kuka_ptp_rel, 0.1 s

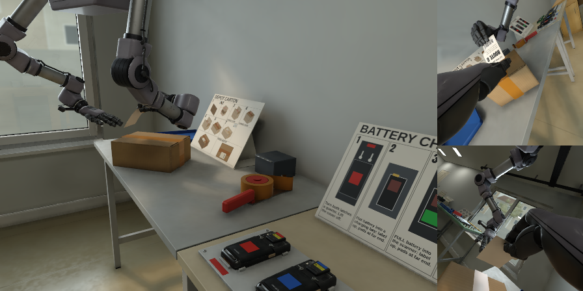R joints -19 -4 78 -97 97 59, 197 30 243, -12 81 -57, -8 57 82, 0, tips 15 39 124, 21 50 125, 5 51 125, -11 48 120, -28 48 110. L joints -41 27 107 84 -54 -98, 141 237 116, 9 -26 -96, -29 92 -28, 30, tips 56 -104 75, 30 -143 98, 5 -153 102, -20 -144 97, -44 -122 85. Torso joints 712. Base. Camera -696 -940 434, 81 53 -26, 55 -83 1

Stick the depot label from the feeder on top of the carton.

R: PTP_REL {A1 0.10, A2 -0.18, A3 -0.11, A4 -0.12, A5 -0.01, A6 -0.04}
L: PTP_REL {A1 0.02, A2 0.28, A3 -0.01, A4 0.20, A5 0.11, A6 0.02}
L: GRIP(29.5)
SET_base({forward -3.1, left -16.1, turn_left 1.83})
